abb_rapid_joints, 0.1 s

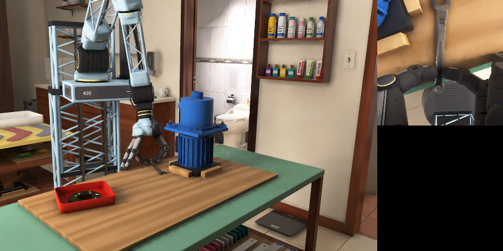R joints 3 45 19 142 37 -28 67, 512 94 818, 31 -1 -95, -9 -100 -2, 6, tips 0 -17 157, 30 107 171, 0 12 159, -30 105 171. Torso joints 565. Base. Camera 1687 -441 1240, -84 50 -21, 51 86 2
MoveAbsJ [3.5,44.6,19.3,141.7,37.4,-28.3,67.3], vmax, fine, tool0;
g_MoveTo 5.8;
Set_thumb [0.0,-16.7,156.8];
Set_index [30.3,106.6,171.1];
Set_middle [0.0,12.4,159.1];
Set_ring [-30.3,105.4,171.5];
Set_torso [564.7];
Set_base [0.0,0.0,0.0];

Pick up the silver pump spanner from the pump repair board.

MoveAbsJ [3.4,43.0,19.2,142.2,38.0,-27.1,67.0], vmax, fine, tool0;
g_MoveTo 0.0;
Set_thumb [0.0,-12.7,155.8];
Set_index [30.3,108.5,169.7];
Set_middle [0.0,5.5,156.1];
Set_ring [-30.3,101.2,173.8];
